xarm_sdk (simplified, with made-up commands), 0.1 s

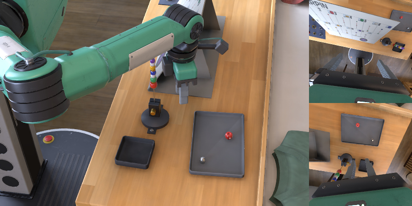R 541 -244 1035, 0 0 -100, 33 -94 0, 30. L 420 80 1219, 0 0 -100, 0 -100 0, 110. Camera 652 -1160 1901, -14 70 -70, 99 16 -3
right.set_servo_cartesian([541.1, -244.5, 1035.4, -179.9, 0.0, 19.5])
right.set_gripper_position(233)
left.set_servo_cartesian([420.0, 80.5, 1218.9, -180.0, 0.0, 0.0])
left.set_gripper_position(850)

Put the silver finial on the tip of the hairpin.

right.set_servo_cartesian([566.5, -268.5, 991.9, -180.1, -0.3, 19.5])
left.set_servo_cartesian([420.2, 80.1, 1218.9, -180.0, -0.1, 0.0])
